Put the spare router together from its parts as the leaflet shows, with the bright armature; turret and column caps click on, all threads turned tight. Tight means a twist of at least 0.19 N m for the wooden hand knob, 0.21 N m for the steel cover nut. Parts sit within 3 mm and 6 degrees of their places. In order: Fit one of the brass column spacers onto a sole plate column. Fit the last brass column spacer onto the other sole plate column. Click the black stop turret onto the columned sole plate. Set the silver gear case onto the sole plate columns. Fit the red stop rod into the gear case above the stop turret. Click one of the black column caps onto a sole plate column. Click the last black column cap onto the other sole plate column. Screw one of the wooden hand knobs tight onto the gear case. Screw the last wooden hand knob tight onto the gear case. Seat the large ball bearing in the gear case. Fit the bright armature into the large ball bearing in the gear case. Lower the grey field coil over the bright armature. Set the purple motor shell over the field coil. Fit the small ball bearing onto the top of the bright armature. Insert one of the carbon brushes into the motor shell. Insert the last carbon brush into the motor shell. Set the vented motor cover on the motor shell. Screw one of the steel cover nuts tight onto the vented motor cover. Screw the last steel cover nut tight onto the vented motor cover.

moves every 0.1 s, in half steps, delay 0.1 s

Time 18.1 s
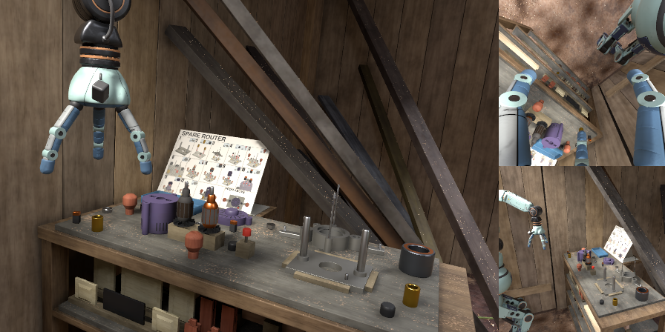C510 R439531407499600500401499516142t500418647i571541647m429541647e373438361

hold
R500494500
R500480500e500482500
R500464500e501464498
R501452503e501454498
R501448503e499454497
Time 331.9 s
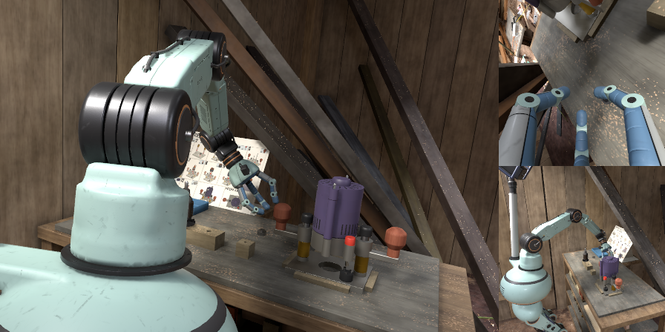C510 R519579523569569477436573524042t500471647i525515647m475514647e472480466

R497548501489494481500
R501532498496498491500
R500516500
hold
hold
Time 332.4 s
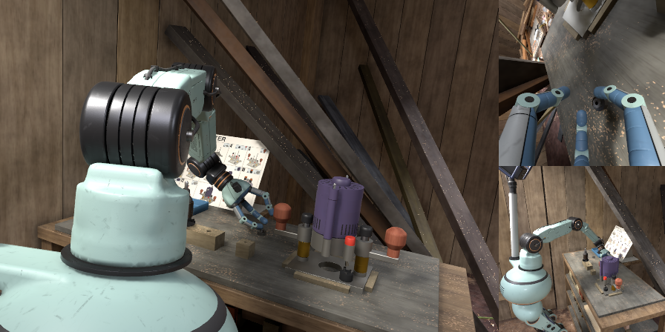C510 R519588523578557476445582516042t500471647i525515647m475514647e468497471

hold
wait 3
R496504498
R494506499
R493508501500498500500
R494510499
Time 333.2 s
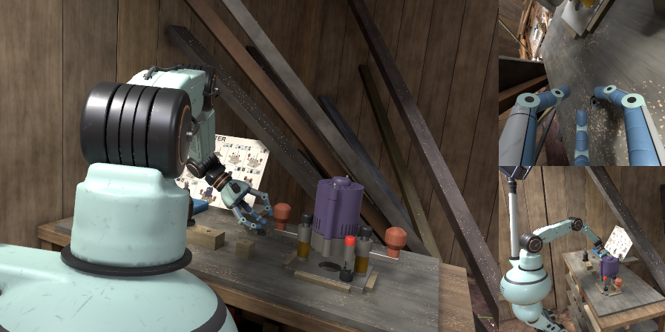C510 R518589523578557476445582516042t500471647i525515647m475514647e468498471

R496510498
R498510499
R500512500
R500512500
R500512500
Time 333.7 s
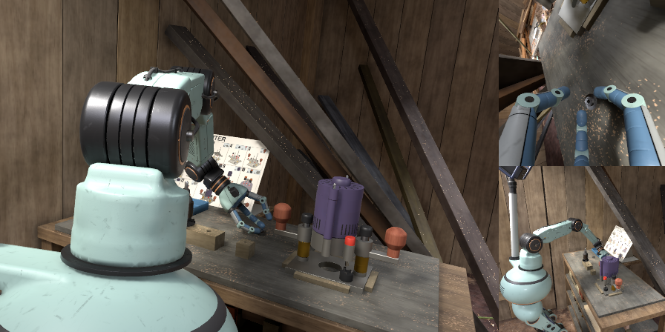C510 R517592523578557476445582516042t500471647i525515647m475514647e467499472

R500510500
hold
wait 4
R500502500t500502499i497498499m503498499
R500504500t500505498i493496497m508496497
R500506500t500501500i498499500m502499500
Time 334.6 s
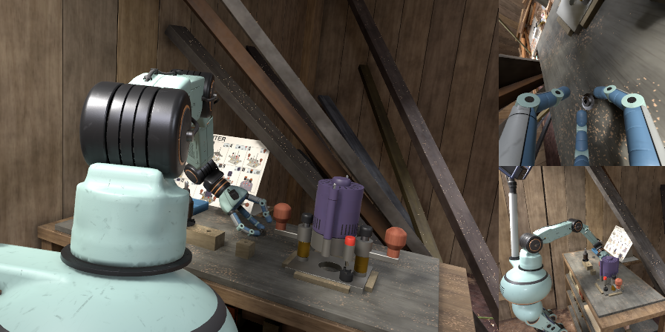C510 R517593523578557476445582516041t500471646i524515646m475514647e467501472

R499506502t500503500i496497499m504498499
R500504500t500506499i493496498m507496498
R500502500t500500501i502501501m498501501
hold
Ri506503502m495504502
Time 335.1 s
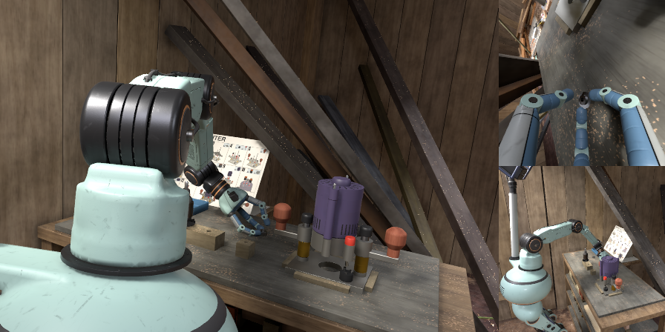C510 R517595523578557476445582516027t500477645i518511645m482510645e467502472

hold
Rm497503501
Rt500497500i505504501m495504501
R500500500i505505501m494505501
R500498500498500499500i505505501m494505501
R508500497i505505501m495505501
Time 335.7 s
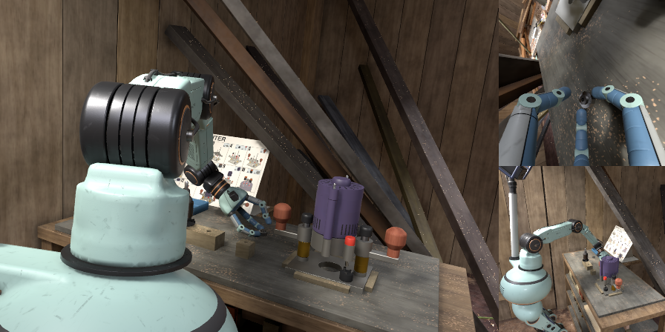C510 R517594523578557476445582516040t500472647i525513646m476513646e467502472

R513500496m496504501
R512500495
Rt500505500i496499501m504499501
R503504499i490495500m509495500
R502506501t500505500i490494500m506497500
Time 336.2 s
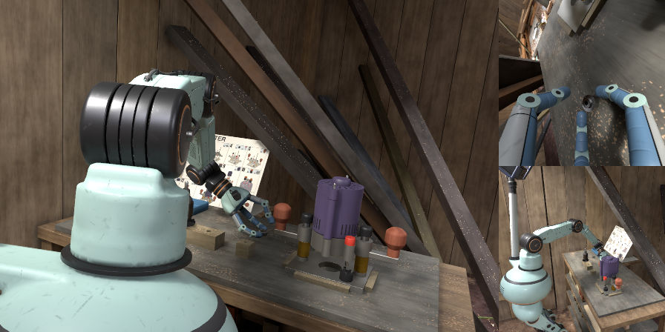C510 R519594523579557476445582515044t500472647i527516647m473515647e468501472

Rt500505500i494496499m506497499
R500502500t500502499i497498498m504498498
Rt500504497i493497496m508496496
R500502500t500506497i491495495m511495495
Rt500505498i491496496
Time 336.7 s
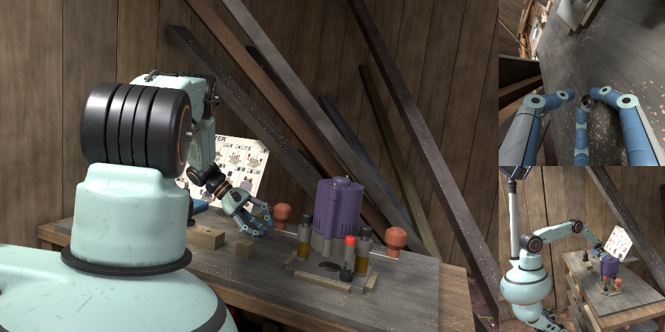C510 R519595523579557476445582515028t500479645i520510646m480510646e468502472

hold
hold
Rt500499500i491499497m507498497
Rt500498501i493500498m506499498
R500502500t500497501i494500498m505500499
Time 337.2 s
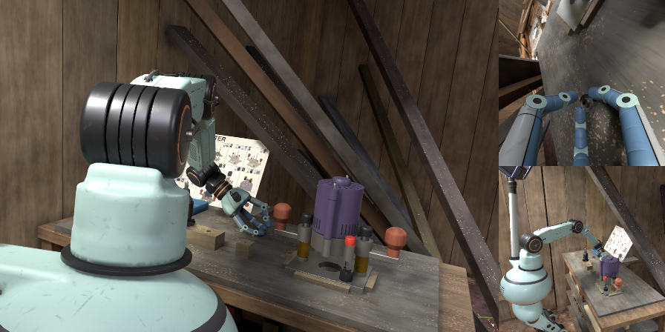C510 R519595523579557476445582515022t500484644i520508646m481508645e468502472

R500504500i495501498m504500499
R500504500t500498501i495501499m504500499
Ri496501499m503501499
Rt500499501
Rt500499500
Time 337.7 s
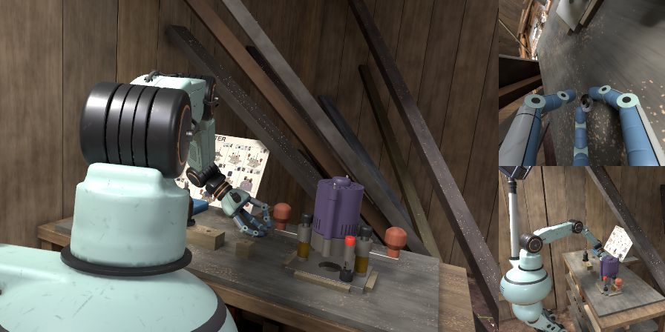C510 R519595523579557476445582515025t500481645i520508646m481508646e468503472

Rt500499500
Rm503501500
hold
hold
hold
hold
